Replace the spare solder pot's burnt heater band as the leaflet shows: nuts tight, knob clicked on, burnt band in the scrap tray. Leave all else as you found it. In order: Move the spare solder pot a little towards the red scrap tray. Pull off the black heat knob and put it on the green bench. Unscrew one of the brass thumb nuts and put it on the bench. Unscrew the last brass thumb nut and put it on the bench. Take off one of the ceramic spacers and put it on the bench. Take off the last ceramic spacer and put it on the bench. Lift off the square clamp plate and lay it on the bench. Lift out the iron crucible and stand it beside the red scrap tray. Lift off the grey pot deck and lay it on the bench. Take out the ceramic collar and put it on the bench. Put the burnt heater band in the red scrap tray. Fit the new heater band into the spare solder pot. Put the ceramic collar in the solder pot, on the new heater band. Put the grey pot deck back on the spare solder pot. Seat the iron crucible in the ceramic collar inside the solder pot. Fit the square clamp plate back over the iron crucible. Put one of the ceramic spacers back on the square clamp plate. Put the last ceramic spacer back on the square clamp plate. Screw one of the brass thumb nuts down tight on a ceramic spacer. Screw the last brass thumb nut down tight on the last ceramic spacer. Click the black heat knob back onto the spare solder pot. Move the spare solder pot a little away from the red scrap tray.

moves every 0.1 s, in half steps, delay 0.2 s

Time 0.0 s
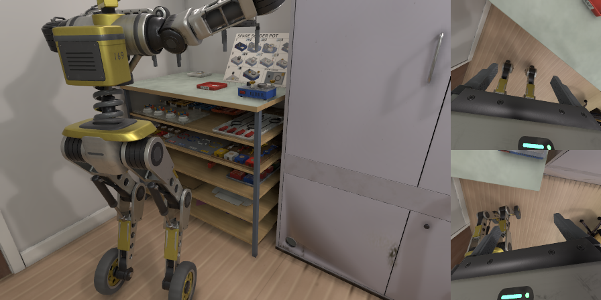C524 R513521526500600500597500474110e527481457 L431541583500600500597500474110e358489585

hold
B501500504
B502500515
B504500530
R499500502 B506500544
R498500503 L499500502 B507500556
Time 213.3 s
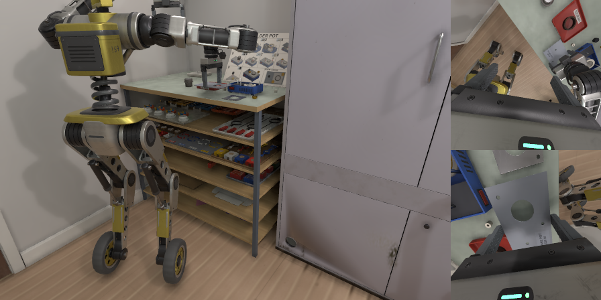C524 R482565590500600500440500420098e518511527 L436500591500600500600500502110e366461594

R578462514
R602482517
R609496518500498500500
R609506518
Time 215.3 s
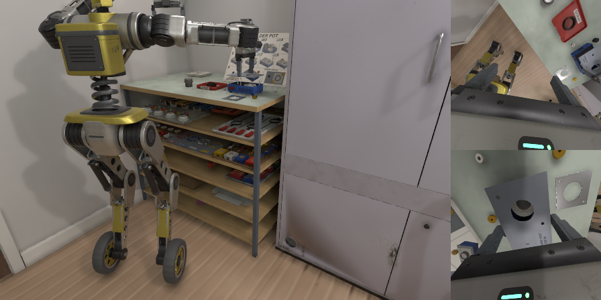C524 R523555596500600500441500419098e518508525 L436500591500600500600500502110e366461594

R500510500
R500508500
R500508500
R500510500
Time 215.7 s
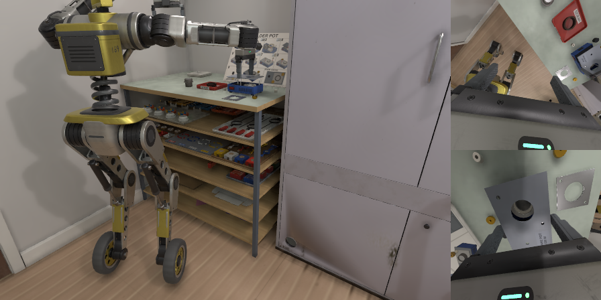C524 R523557596500600500441500419098e518509525 L436500591500600500600500502110e366461594

R500510500
R500510500
R500510500
R500510500
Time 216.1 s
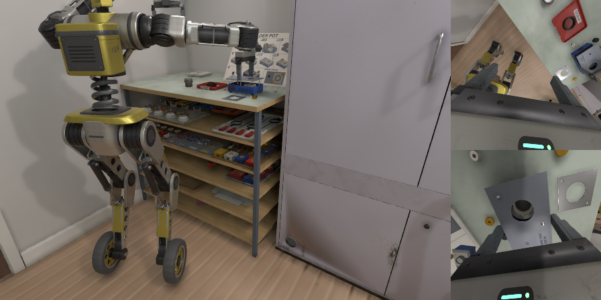C524 R523559596500600500441500419098e518509524 L436500591500600500600500502110e366461594

R500510500
R500510500
R500510500
R500510500
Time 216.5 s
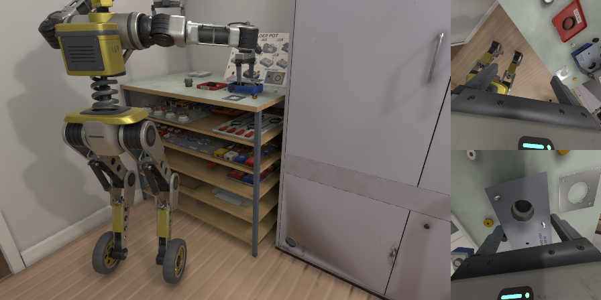C524 R523562596500600500441500419098e518509524 L436500591500600500600500502110e366461594

R500510500
R500508500
R500508500
R500510500
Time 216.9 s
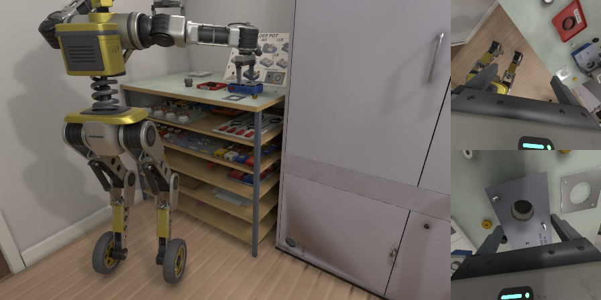C524 R523564596500600500441500419098e518510524 L436500591500600500600500502110e366461594

R500508500
hold
hold
R500504500500500500512
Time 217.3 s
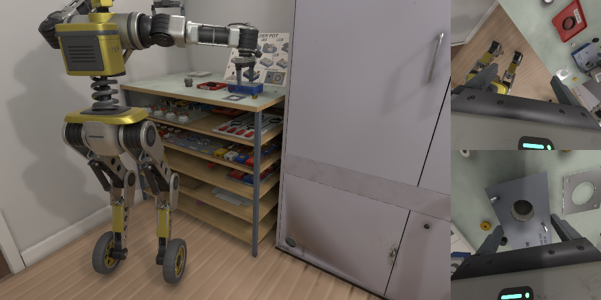C524 R523566596500600500441500419098e518510524 L436500591500600500600500502110e366461594

hold
hold
hold
hold
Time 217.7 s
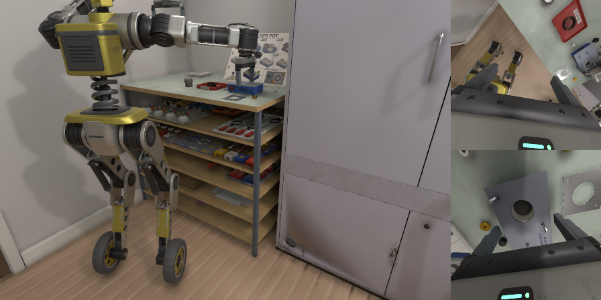C524 R523566596500600500441500419110e518510524 L436500591500600500600500502110e366461594

hold
R500472500
R500446500500500500460
R495428503500500500460
R484430510500500500463
R453450529e497498539
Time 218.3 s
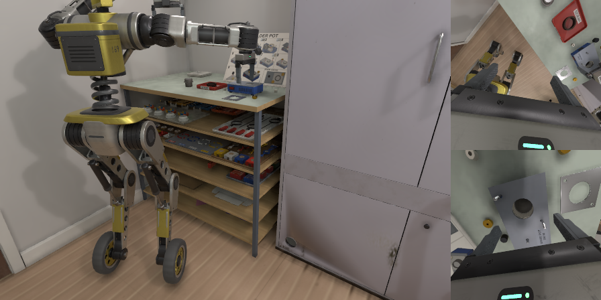C524 R523562596500600500441500419109e518509524 L436500591500600500600500502110e366461594

R424474547
R409490556
R405498558
R405504558
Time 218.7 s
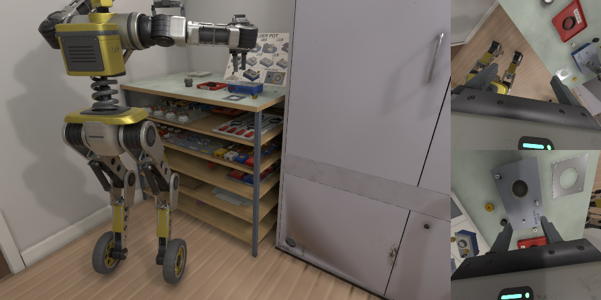C524 R514550602500600500441500419058e518509531 L436500591500600500600500502110e366461594

R405508558
R407512556
R407514556e465502572
R408514557e461498571
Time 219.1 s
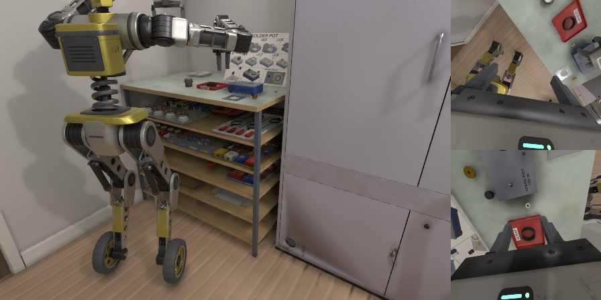C524 R496550613500600500441500419058e513514547 L436500591500600500600500502110e366461594

R408514557e454504571
R407518556e445508572
R407520556
R409522556
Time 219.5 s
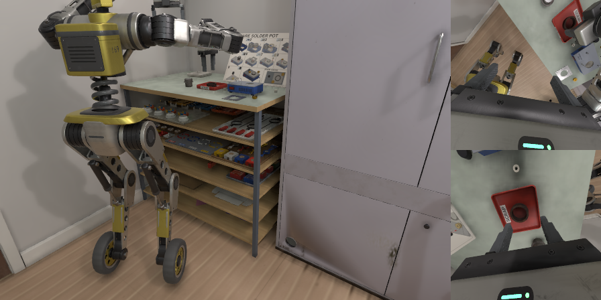C524 R474553626500600500441500419058e504515563 L436500591500600500600500502110e366461594

R411524554
R424528547
R440530537
R467522519
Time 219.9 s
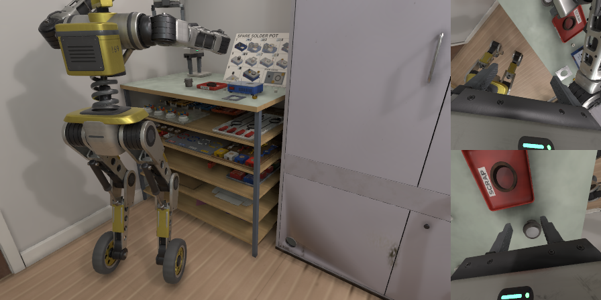C524 R454558638500600500441500419058e490516577 L436500591500600500600500502110e366460594

R488508506500500500500
hold
hold
R500500500
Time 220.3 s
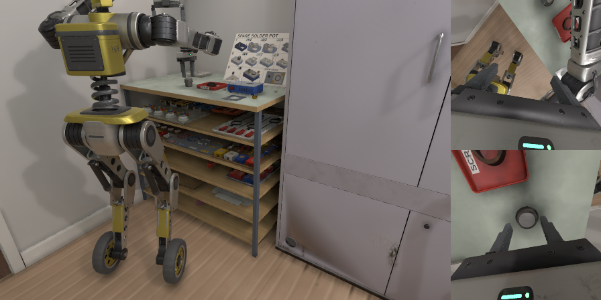C524 R446562643500600500441500419058e483518582 L436500591500600500600500502110e366461594

hold
R500508500
R498518496
R498528496
R500528497
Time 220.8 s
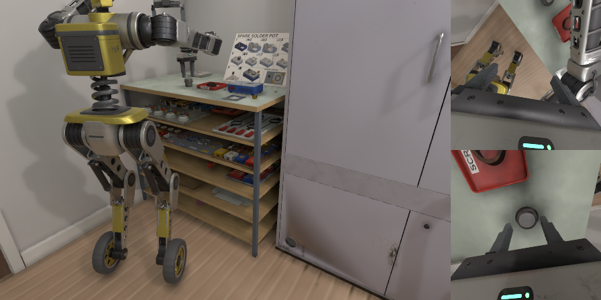C524 R446563643500600500441500419058e483518582 L436500591500600500600500502110e366461594

R501522498
hold
R500502500
hold
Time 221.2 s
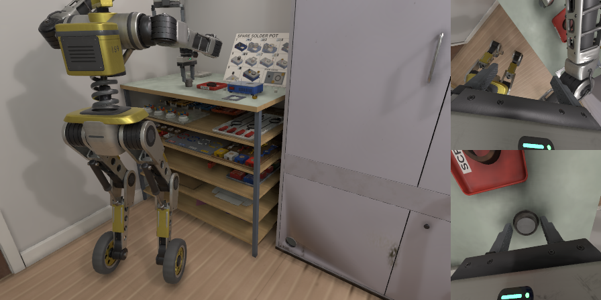C524 R446568642500600500441500419058e483520581 L436500591500600500600500502110e366461594

hold
R500500500500500500460
R500500500500500500460
R500500500500500500460
R500500500500500500490
R507488495500500500490
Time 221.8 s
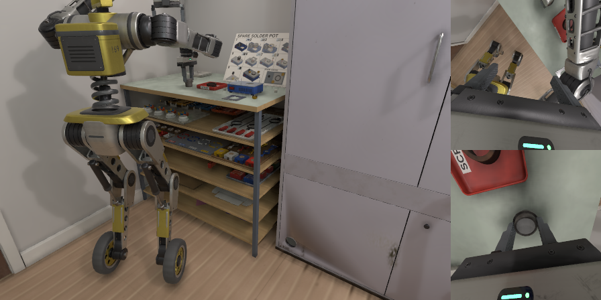C524 R446568642500600500441500419044e483520581 L436500591500600500600500502110e366461594

R521468486500500500490
R544450474
R567448461
R579456453
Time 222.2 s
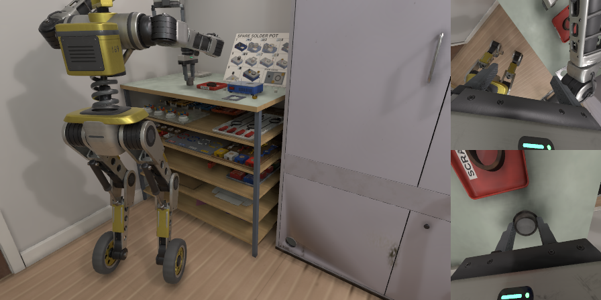C524 R449565641500600500441500419044e485519580 L436500591500600500600500502110e366461594

R584464449
R584468449
R585470448
R585472448
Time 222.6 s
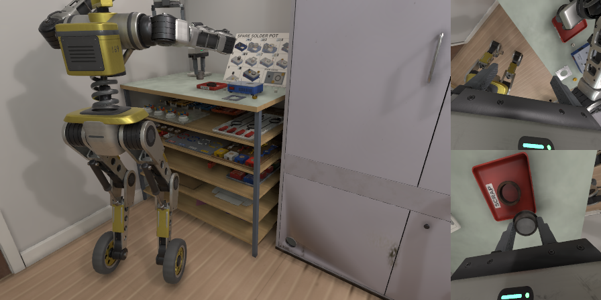C524 R466556630500600500441500419044e498516570 L436500591500600500600500502110e366461594

R585476448
R585476448
R585478448
R588478447
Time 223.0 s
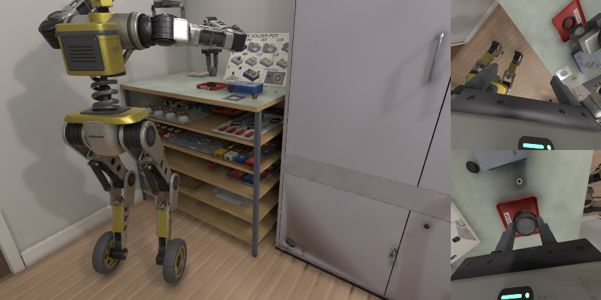C524 R484551619500600500441500419044e509513556 L436500591500600500600500502110e366461594

R586480446
R588482447
R587486449
R588490447
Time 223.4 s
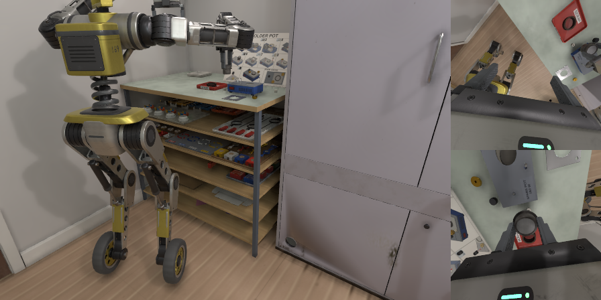C524 R502547608500600500441500419044e516509541 L436500591500600500600500502110e366461594

R586492446
R580500451
R565512460
R542516472
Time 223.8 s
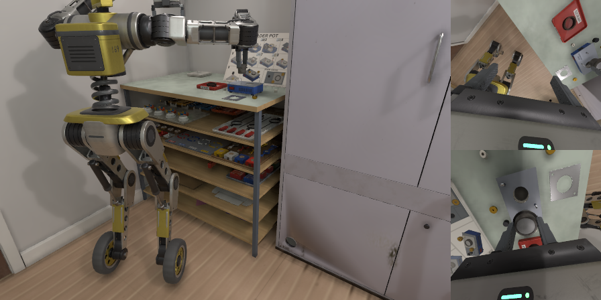C524 R521545597500600500441500419044e518506528 L436500591500600500600500502110e366461594

R519506489
hold
hold
R500498500
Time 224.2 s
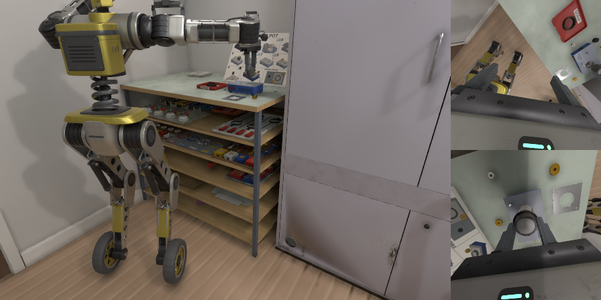C524 R528548592500600500441500419044e519504522 L436500591500600500600500502110e366461594

R498508499
R498526499
R498538499
R500540500
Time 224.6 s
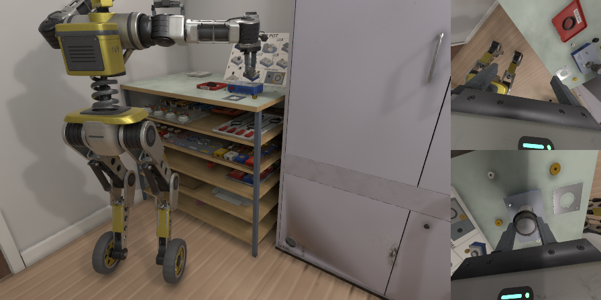C524 R528549592500600500441500419044e519504522 L436500591500600500600500502110e366461594

R500532500
R499518502
R497510500
R498508499
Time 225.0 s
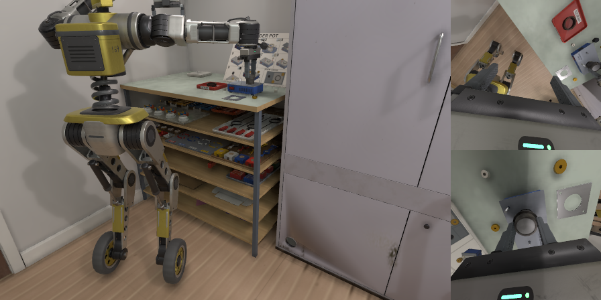C524 R528557592500600500441500419044e519505521 L436500591500600500600500502110e366461594

R500506500
R500502500
hold
hold
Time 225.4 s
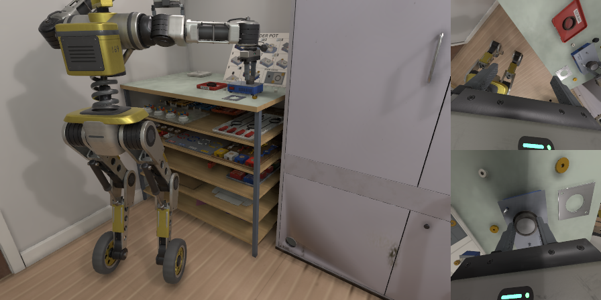C524 R528559592500600500441500419044e519506521 L436500591500600500600500502110e366461594

hold
hold
hold
R501496498
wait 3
R500508500
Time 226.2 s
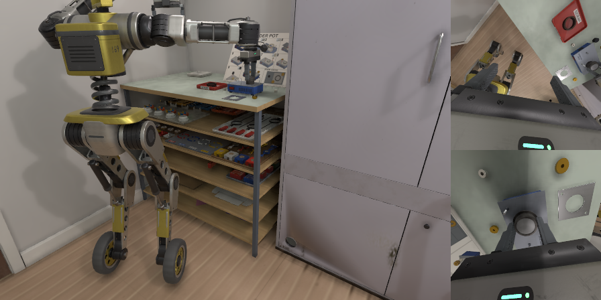C524 R528559592500600500441500419044e519506521 L436500591500600500600500502110e366461594

R500518500
R498522499
R499518502
hold
hold
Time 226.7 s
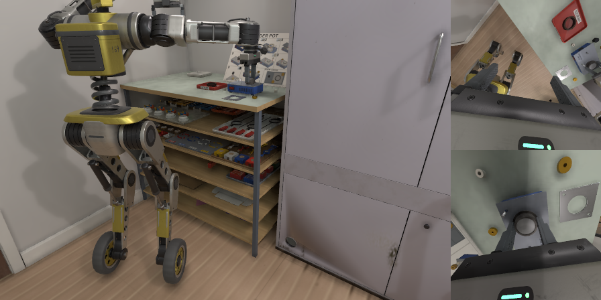C524 R528562592500600500441500419044e519506521 L436500591500600500600500502110e366461594

R500500500
hold
R500502500500500500514
hold
hold
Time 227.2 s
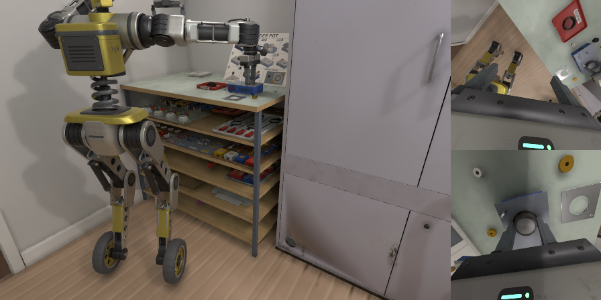C524 R528563592500600500441500419046e519506521 L436500591500600500600500502110e366461594

hold
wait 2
R500472500
R498444499500500500539
R493428489
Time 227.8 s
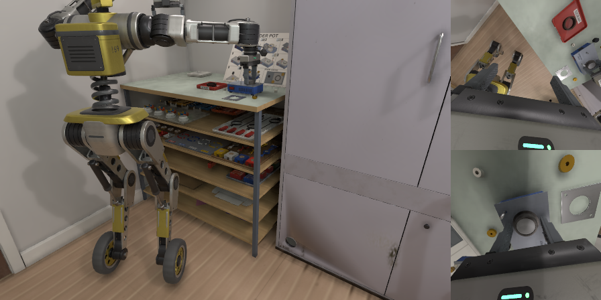C524 R528563592500600500441500419058e519506521 L436500591500600500600500502110e366461594

R483432476
R460452450
R441478427
R434510416
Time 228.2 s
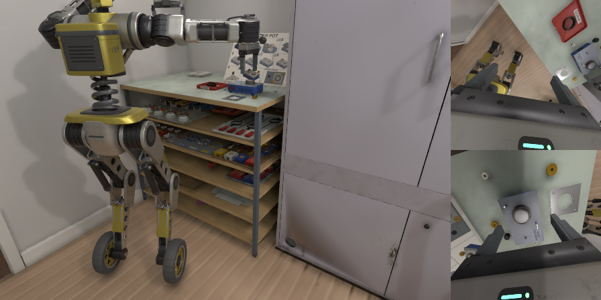C524 R526549589500600500441500419097e519504519 L436500591500600500600500502110e366461594

R437536419e482466417
R446566433
R457586451
R474590469
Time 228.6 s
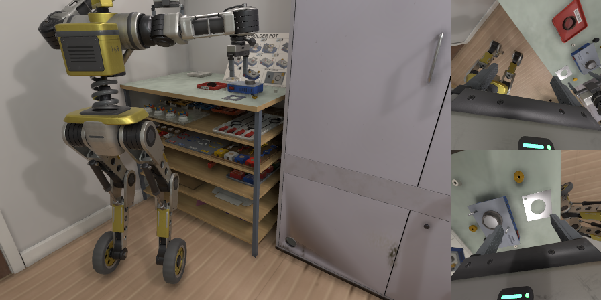C524 R512553572501600500441501419097e516496502 L436500591500600500600500502110e366461594

R487578484500502503500
R495546493
R500516497500500500500
hold
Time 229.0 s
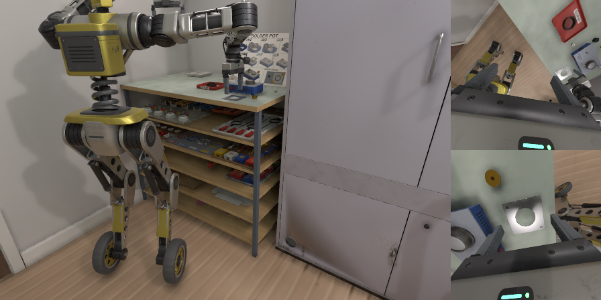C524 R507569566500600500441500420097e515494498 L436500591500600500600500502110e366461594

hold
R503512500
R506522499500498500500
R506526499
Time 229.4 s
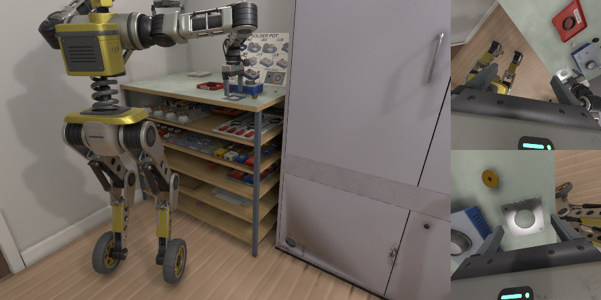C524 R507571566500600500441500420097e515494498 L436500591500600500600500502110e366461594

R502522501
R500514500
R500506500
hold
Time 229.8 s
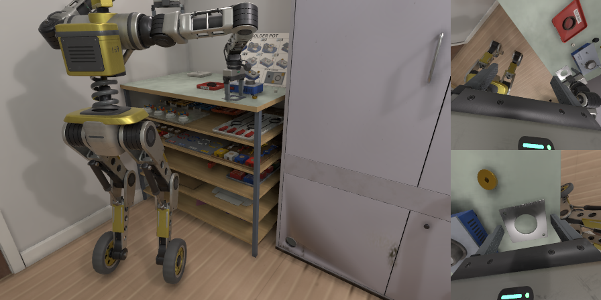C524 R508576566500600500441500419097e515495499 L436500591500600500600500502110e366461594

hold
R500502500500500500460
R500502500500500500460
R500502500500500500460
R500502500500500500490
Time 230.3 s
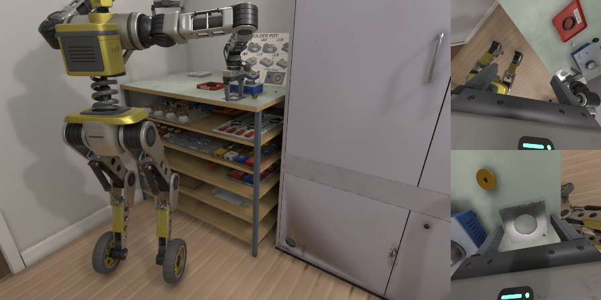C524 R508576566500600500441500419093e515495499 L436500591500600500600500502110e366461594

R500498500500500500490
R500478500500500500490
R502452501
R505428504
R508414509
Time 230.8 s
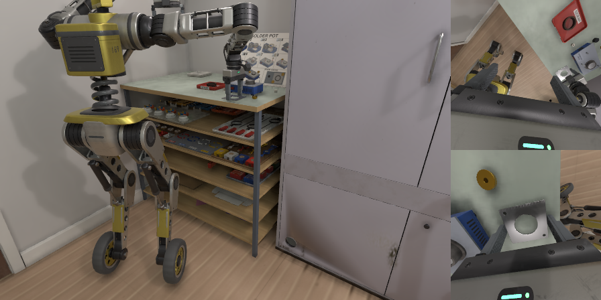C524 R508575566500600500441500419083e515494499 L436500591500600500600500502110e366461594

R521412522
R535420536
R550442553
R560466563
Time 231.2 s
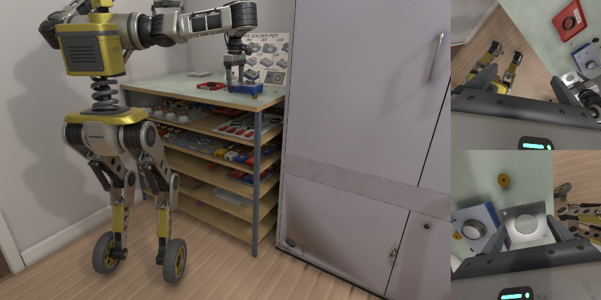C524 R510558568500600500441500419083e514493497 L436500591500600500600500502110e366461594

R565492570
R565512570
R555528557
R540534540
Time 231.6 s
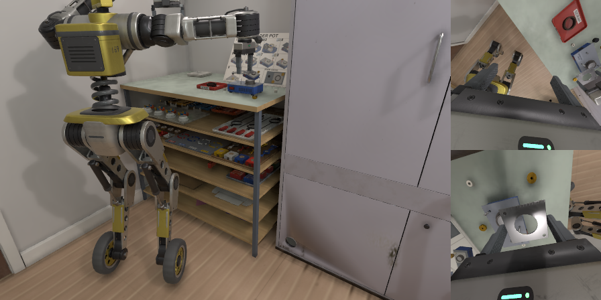C524 R522549581499600500441500419083e518500509 L436500591500600500600500502110e366461594

R521524522
hold
R502500501
hold
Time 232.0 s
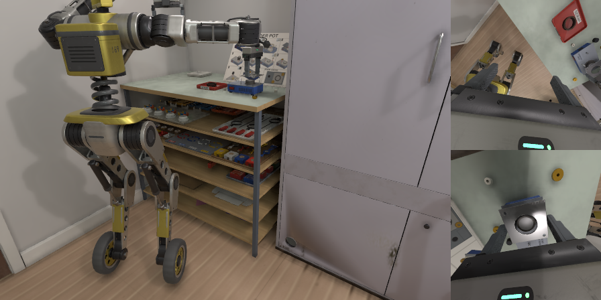C524 R531555590500600500441500419083e519505519 L436500591500600500600500502110e366461594

hold
R498500503
R493500505
R489500507500498500500
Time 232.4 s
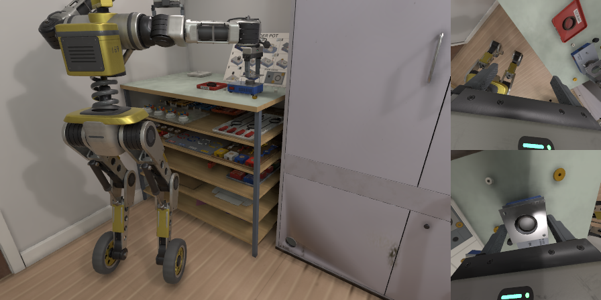C524 R531555590500600500441500419083e519505519 L436500591500600500600500502110e366461594

R489500507
R491502505
R493502505
R496504502
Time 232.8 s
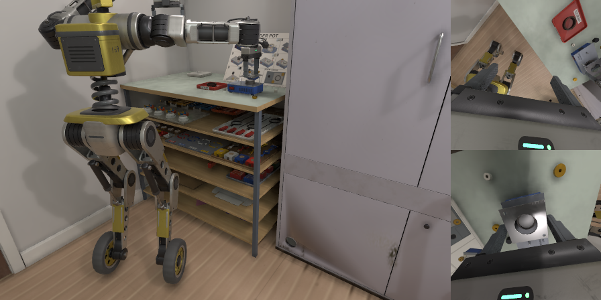C524 R529555591500600500442500419083e519506520 L436500591500600500600500502110e366461594

R497508500
R500510500
R500510500
R500510500
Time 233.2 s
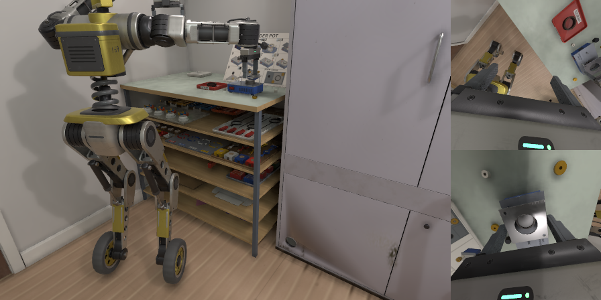C524 R528557592500600500442500419083e519506520 L436500591500600500600500502110e366461594

R500510500
R500510500
R500512500
R500512500
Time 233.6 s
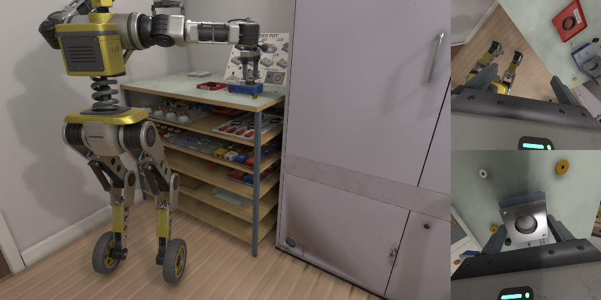C524 R529559592500600500442500419083e519506520 L436500591500600500600500502110e366461594

R500510500
R500510500
R500512500
R500512500
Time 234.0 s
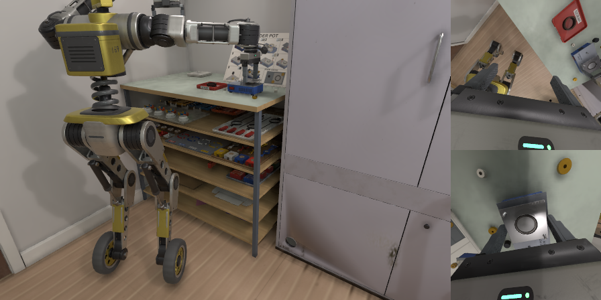C524 R529561592500600500442500419083e519507520 L436500591500600500600500502110e366461594

R498510499
R500508500
R500504500
hold
